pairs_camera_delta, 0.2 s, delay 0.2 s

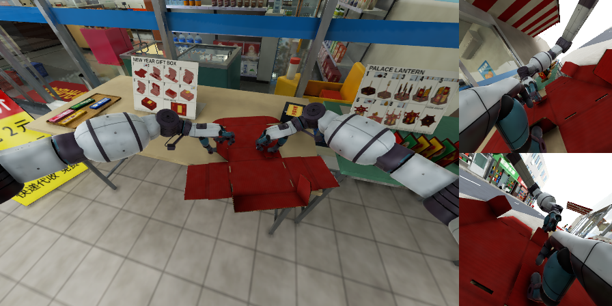R 164 -12 726, -34 65 68, -94 -17 -31, 10, tips 24 37 133, 26 80 136, 8 54 93. L -23 -24 679, 51 54 67, -86 40 32, 29, tips 24 -24 133, 24 -93 135, 8 -54 93. Base. Head 0 48. Camera 1345, 0 -67 -74

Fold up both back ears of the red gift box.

R: position x=+1 y=+8 z=+10 rotation rx=-0.5 ry=-1.3 rz=+0.9 grip=+9 thumb thumb_x=-1 thumb_y=-8 thumb_z=+1 index index_x=-1 index_y=+0 index_z=+0 middle middle_x=+0 middle_y=+0 middle_z=+0 | L: position x=+48 y=-15 z=-6 rotation rx=-1.0 ry=-6.0 rz=+5.4 grip=-5 thumb thumb_x=+1 thumb_y=-5 thumb_z=-1 index index_x=+1 index_y=+5 index_z=-1 middle middle_x=+0 middle_y=+0 middle_z=-2 | base forward=+0 left=+0 turn_left=+0.0
